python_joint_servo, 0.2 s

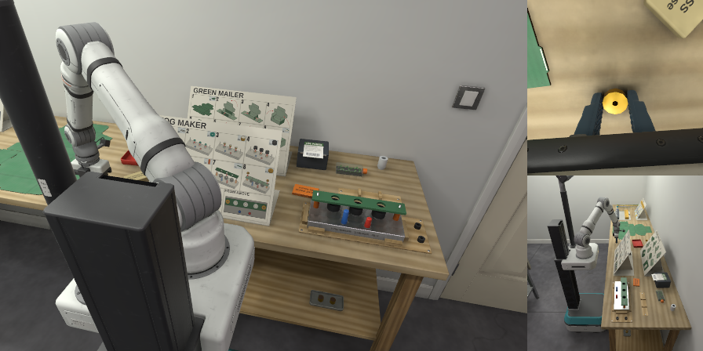R joints -58 50 98 0 32 58, 353 475 15, 0 0 -100, 0 -100 0, 29. Torso joints 588. Base. Camera -433 -248 734, 81 15 -57, 20 -98 3
arm.servo_j([-1.018, 0.881, 1.708, -0.001, 0.555, 1.020])
arm.gripper.move(0.029)
torso.move(0.588)
base.move(0.000, 0.000, 0.000)

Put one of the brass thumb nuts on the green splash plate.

arm.gripper.move(0.000)
